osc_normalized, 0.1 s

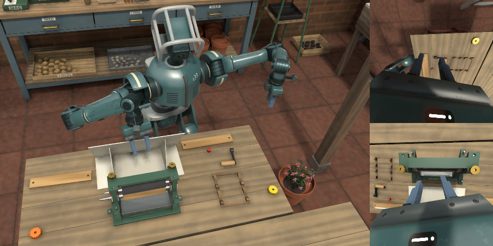R 385 -330 315, 43 -1 -91, -2 -100 0, 46. L 376 330 315, 0 0 -100, 87 -49 0, 38. Base. Camera 1181 -619 1372, -59 36 -73, 47 88 5

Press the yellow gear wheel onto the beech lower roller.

[0.000, 0.000, 0.000, 0.000, 0.000, 0.000, 0.17, 0.000, 0.000, 0.000, 0.000, 0.000, 0.000, 0.31, -0.001, 0.013, 0.012]
